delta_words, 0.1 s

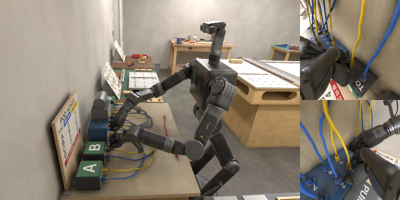R -216 681 1022, -83 56 7, 16 35 -92, 14, tips 19 26 107, 18 66 107, 6 44 68, -10 41 60, -22 40 55. L -206 733 866, -81 54 -23, 3 -35 -94, 13, tips 19 -28 106, 18 -66 107, 6 -44 68, -10 -40 60, -22 -40 55. Base. Camera 784, 2 43 90, 100 -5 0

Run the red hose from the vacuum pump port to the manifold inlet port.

R right 36 up 24 away 16 tipnear 2 cw 9 tipleft 1 close 1t498500499i499500501m500500504r500498504l501499504 L right 37 up 30 away 3 tipaway 2 ccw 8 tipleft 1 open 1t499500500i499500501m500500506r500500501l500500502
